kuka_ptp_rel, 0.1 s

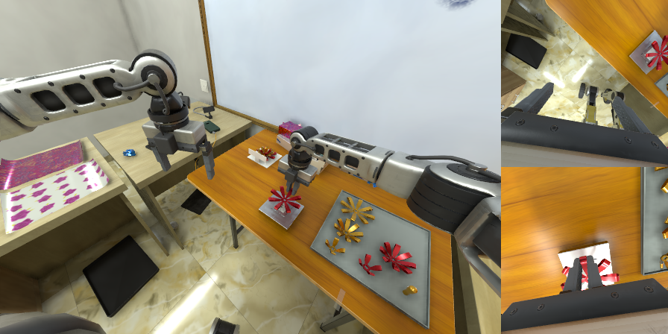R joints 78 5 -93 53 -97 80 -104, 544 -26 75, 0 0 -100, -45 -89 0, 11. L joints 98 61 -86 117 -81 98 -123, 382 243 254, 0 0 -100, 0 -100 0, 110. Torso joints 361. Base. Camera 122 20 523, 74 18 -65, 24 -97 0

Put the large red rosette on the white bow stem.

R: PTP_REL {A1 -0.35, A2 -0.30, A3 -0.18, A4 -0.08, A5 -0.20, A6 -0.33, A7 0.28}
R: GRIP(7.4)
